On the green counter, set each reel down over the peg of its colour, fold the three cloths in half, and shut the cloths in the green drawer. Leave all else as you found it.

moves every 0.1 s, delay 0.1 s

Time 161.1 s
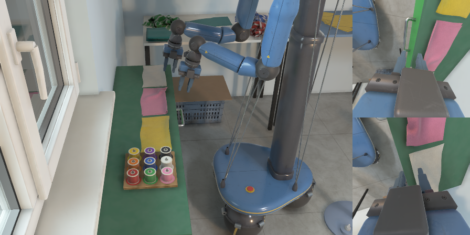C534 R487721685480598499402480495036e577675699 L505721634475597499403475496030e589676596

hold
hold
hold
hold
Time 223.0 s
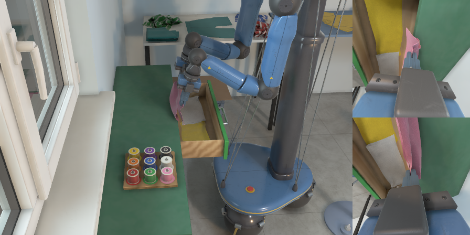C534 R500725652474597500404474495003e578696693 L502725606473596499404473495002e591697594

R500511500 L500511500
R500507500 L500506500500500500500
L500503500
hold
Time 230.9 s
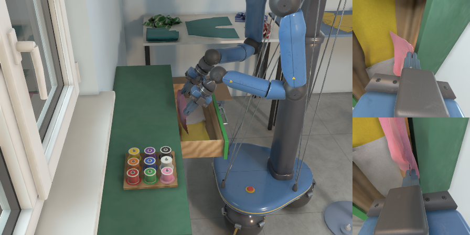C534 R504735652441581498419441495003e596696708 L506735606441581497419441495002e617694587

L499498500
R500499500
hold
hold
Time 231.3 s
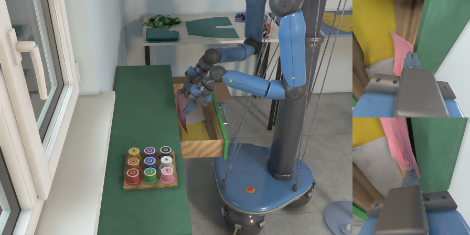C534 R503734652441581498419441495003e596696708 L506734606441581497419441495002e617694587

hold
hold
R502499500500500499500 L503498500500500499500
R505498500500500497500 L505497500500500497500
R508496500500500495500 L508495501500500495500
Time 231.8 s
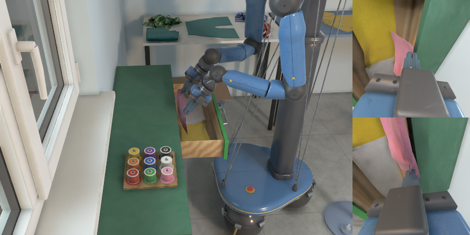C534 R504734652442582497418442496003e596696708 L507734606442582497419442495002e617694587

R511495501500500493500 L511494501500500494500
R515494501500500492500 L515493501501500492500
R517495501501500491500 L518493501501500490500
R520497501501500490500 L520496501500500490500
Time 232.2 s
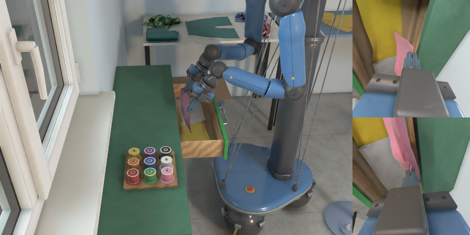C534 R509732652450587497413450496003e596696707 L511732606449586497414449495002e617694587

R523500501501500490500 L523499501500500490500
R526502501501500490500 L525500501501500490500
R526502502500500491500 L526500501501500490500
R522502502500500492500 L522500502500500492500
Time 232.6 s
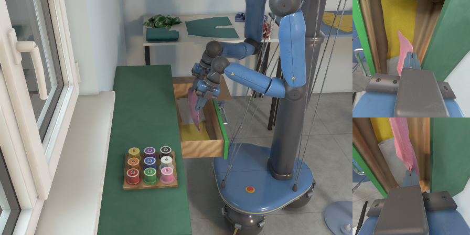C534 R519732653464593499407464495003e596696708 L521731607463593498407463495002e618694586

R517502501500500493500 L517501501500500494500
R512501500500500495500 L512501500500500495500
R507501500 L507500500
R503500500500500499500 L503499500500500499500
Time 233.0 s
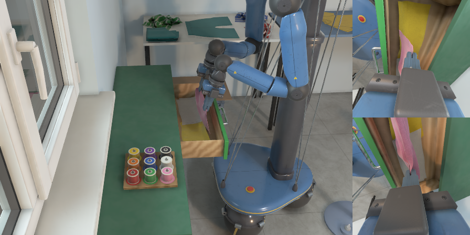C534 R527733653473596499404473495003e597696709 L529731607472596498404472495002e620693585

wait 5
R500500500
hold
hold
R502501500500500499500 L502501501500500499500
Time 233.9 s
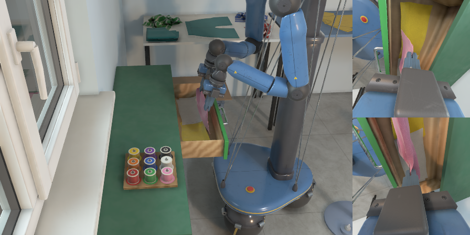C534 R527733653474596499404474495003e597696709 L530731607473596498404473494002e620693585

R505502500500500498500 L504503501500500498500
R509504501501500498500 L506504500501500498500
R512506501501500497500 L508505500501500497500
R512508501500500496500 L509507501500500497500
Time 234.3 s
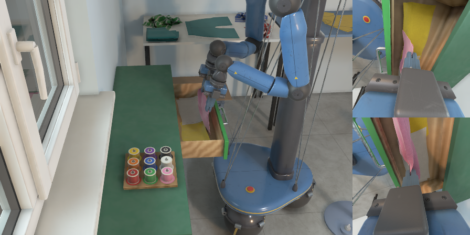C534 R531735653477597500403477495003e598696711 L532733607476597499403476494002e621693585

R510510501500500496500 L508510501500500496500
R506513500500500497500 L505512500500500496500
R501515500500500497500 L501513499500500497500
R496515500500500497500 L496513500500500497500
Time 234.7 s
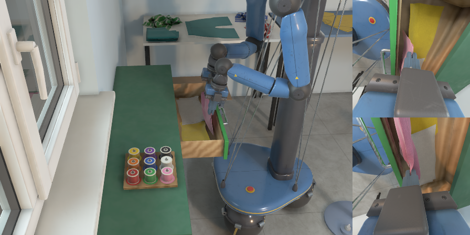C534 R534740654481598500402481495003e598696711 L535737608481598499402481494002e621693585

R493514499500500496500 L493513500500500497500
R491512499500500496500 L491512499500500496500
R488511500500500497500 L490512499501500496500
R487511500500500497500 L488512500501500497500
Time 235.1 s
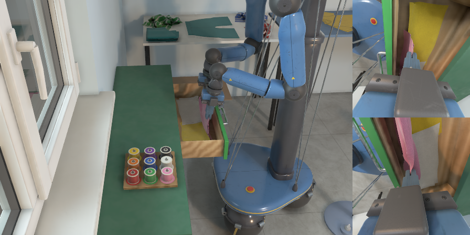C534 R530745653487599500401487495003e597696708 L531743607486599499401486494002e617694587

R488510499500500496500 L488511500500500497500
R487508499500500496500 L488509500500500496500
R486507499500500496500 L487509499500500496500
R485507499501500496500 L487509499500500496500
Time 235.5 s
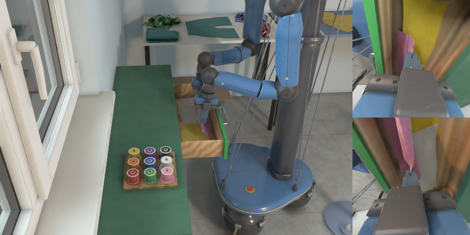C534 R524750653493600500400493495003e591697702 L525748607492600500400492494002e607696590

R485507499501500497500 L487509499500500496500
R486506499500500497500 L487508499500500496500
R486506500500500496500 L487507499500500497500
R485505499500500495500 L487507499500500496500
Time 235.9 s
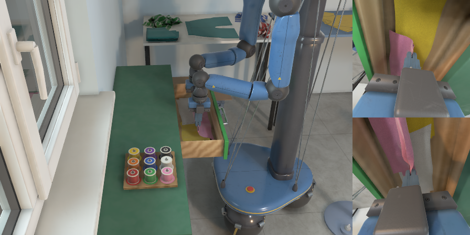C534 R517753653499600500400499495003e584697697 L519752607498600500400498494002e599697592

R485504499500500495500 L487506500500500495500
R485503499500500495500 L486505500501500494500
R486502500501500494500 L487504499501500494500
R488501500501500495500 L489502499500500495500
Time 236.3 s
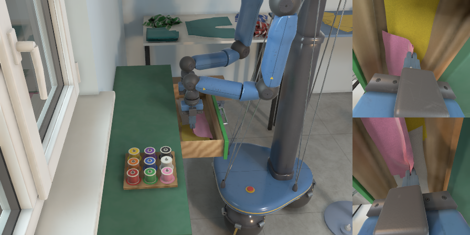C534 R511755652506600501400506494003e577696694 L514754606506600501400506494002e591697594

R491500499500500496500 L491501500500500496500
R495500499500500497500 L494501500500500497500
R497500500 L497501500
R498500500
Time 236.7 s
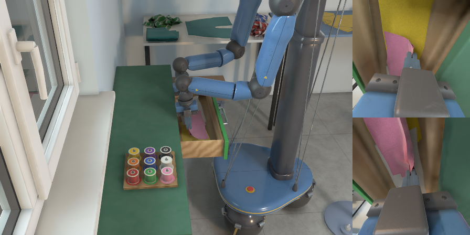C534 R508755652512599501401512494003e571695691 L510755606511599501401511494002e583696595

hold
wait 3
R499500501 L499500500
R498500501 L498500499
R496500501 L496500499
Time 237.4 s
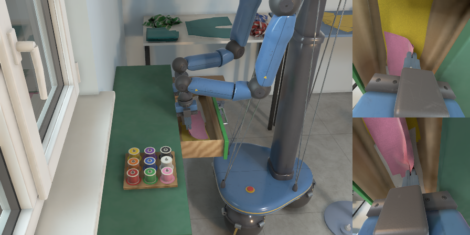C534 R507755652512599501401512495003e570694690 L510755606511599501401511494002e582696595

R495500501 L495500500
R494500501 L494500500
R493500502500500501500 L493500500500500501500
R494500502 L494500500
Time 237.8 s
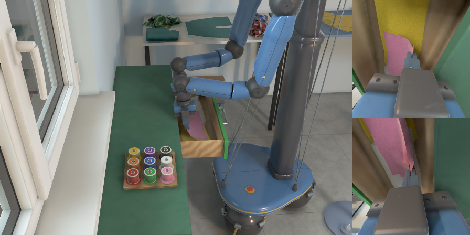C534 R505756653512599501401512495003e569694690 L508756606511599501401511494002e581696595

R496500501 L496500499
R497500501 L497500499
L498500500
R499499500
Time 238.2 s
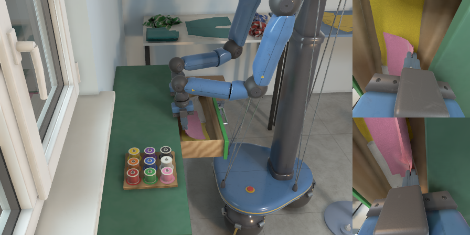C534 R503756653511599501401511495003e567694690 L506756606510599501401510494002e579695595

L499499500
R500500500
hold
hold
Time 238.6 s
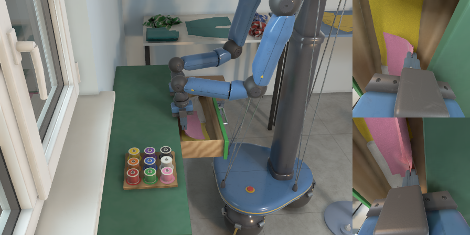C534 R503756653511599501401511495003e567694689 L505756606510599501401510494002e579695595

hold
R500499500500500501512 L501500500500500501512
hold
hold
hold
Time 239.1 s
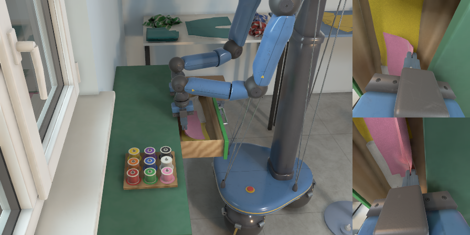C534 R502756653510600501401510495003e568694690 L506756606509600501401509494011e579696595

hold
hold
hold
hold
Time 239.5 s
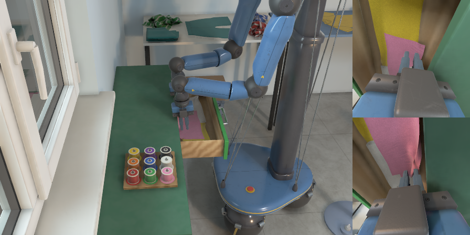C534 R502756653510600501401510495015e568694690 L506756606509600501401509494014e579696595

hold
R501499500500500501500 L500498500
R501498500500500502503 L500497500500500502503
R502496500500500504500 L501496500500500504500
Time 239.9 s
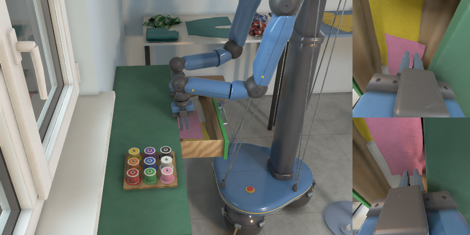C534 R503755653509600501401509495015e568694690 L506755606509600501401509494014e579696595

R503494500500500505505 L502494500500500506506
R502489500499499506500 L502489500499500506500
R502485501499499506503 L501485500499500505508
R502482501500500505500 L501482501500500504500
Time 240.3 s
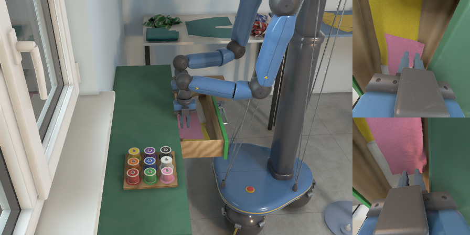C534 R503752653501600500400501494022e574695692 L506752606501600500400501494022e585696594

R502480500500500504500 L502480501500500504500
R503479500500500504500 L504480500500500504500
R506480500500500504503 L506480500500500505503
R508481500500500504500 L508480500500500505500
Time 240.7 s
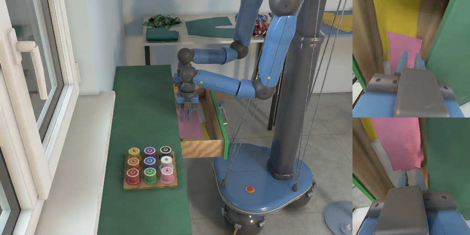C534 R505743653494600500400494494025e577696694 L507743606494600500400494494025e590697594

R508481501500500505500 L508480501499500505500
R508481501500500505500 L508481501499500504500
R508481500499500504500 L508482500500500504500
R507484500499500503500 L507484500500500504500
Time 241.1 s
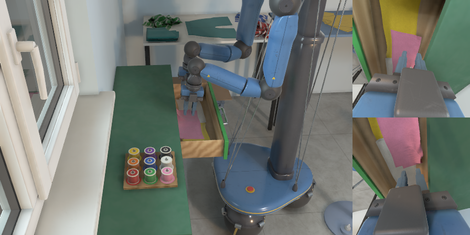C534 R508735654487599500401487494025e581696696 L511735606487599499401487494025e594697593

R505488501500500503503 L505488500500500503503
R503492500 L503492500500500502500
R502495500500500501500 L502495500
R501497500
